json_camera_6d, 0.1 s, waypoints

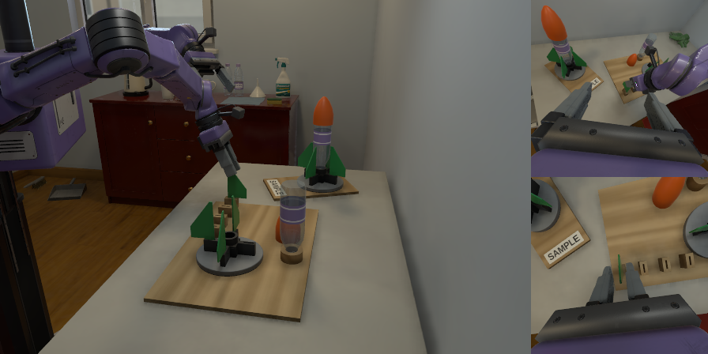R -88 -21 1076, 40 88 25, -20 35 -92, 25. L -139 -258 1164, 53 78 -34, -69 16 -70, 94. Base. Camera 486, 0 -93 -36
{"right": {"position": [-0.088, -0.021, 1.076], "rotation": [0.896, -0.317, -0.312, -0.196, 0.350, -0.916], "gripper": 0.025}, "left": {"position": [-0.139, -0.258, 1.164], "rotation": [0.492, -0.606, -0.625, -0.691, 0.165, -0.704], "gripper": 0.094}, "base": [0.000, 0.000, 0.000]}

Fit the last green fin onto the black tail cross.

{"right": {"position": [-0.088, -0.008, 1.080], "rotation": [0.895, -0.317, -0.312, -0.195, 0.351, -0.916], "gripper": 0.025}, "left": {"position": [-0.140, -0.258, 1.163], "rotation": [0.492, -0.606, -0.625, -0.691, 0.165, -0.704], "gripper": 0.094}, "base": [0.000, 0.000, 0.000]}
